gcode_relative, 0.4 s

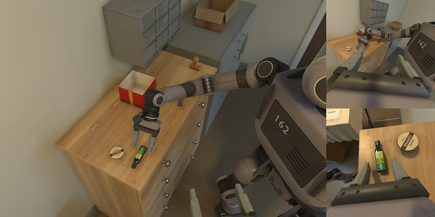R 538 -251 31, 38 48 -79, 78 -62 0, 60. L 427 99 323, -19 -94 -28, -98 19 4, 94. Camera 603 270 864, -18 -63 -75, -96 28 0

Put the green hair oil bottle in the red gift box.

T1 G91 G1 X1.3 Y0.8 Z-1.9 A0.0 B0.0 C0.0 S20.0
